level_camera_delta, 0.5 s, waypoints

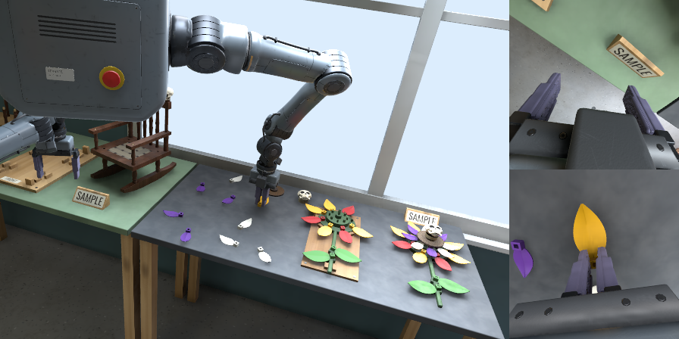R 112 696 1144, 0 100 0, 94 0 -34, 13. L -543 616 1046, 0 100 0, 98 0 17, 94. Base. Camera 739, 6 45 89, 99 -13 0

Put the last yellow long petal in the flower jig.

R675437483500568500496 L501500500 B500500500
